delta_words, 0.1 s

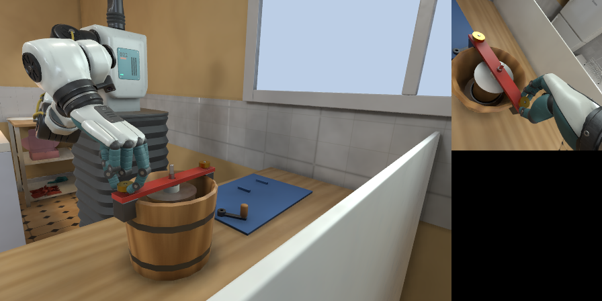R -172 165 416, -1 100 0, 98 1 -21, 20, tips 14 29 124, 24 64 126, 6 64 125, -10 40 63, -21 39 57. Base. Camera 366, 1 23 97, 100 -4 0

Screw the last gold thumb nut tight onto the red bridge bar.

R right 1 cw 27 close 15t502516495i498492498m500493497r500500498l500501498 B500500500
